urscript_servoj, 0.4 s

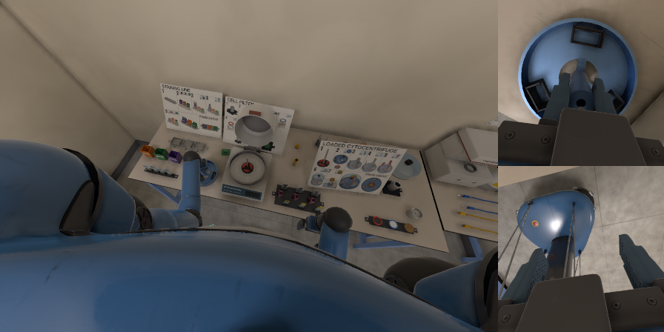R joints 3 -31 139 0 -108 0, 236 -223 221, 0 0 -100, -5 -100 0, 94. L joints 23 5 79 0 -69 1, 481 382 64, 23 9 -97, 40 -92 1, 29. Torso joints 828. Base. Camera 93 13 954, 46 10 -88, 20 -98 0
servoj([0.0508, -0.5495, 2.4303, 0.0007, -1.8809, 0.0017]) # right
rq_move(0) # right
servoj([0.3939, 0.0825, 1.3741, 0.0023, -1.2038, 0.0164]) # left
rq_move(177) # left
set_torso([0.828])
set_base([0.000, 0.000, 0.0000])

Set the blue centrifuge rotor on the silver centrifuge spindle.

servoj([0.0523, -0.5506, 2.4308, 0.0009, -1.8801, 0.0003]) # right
servoj([0.3923, 0.0756, 1.4044, -0.0006, -1.2266, 0.0180]) # left
rq_move(255) # left
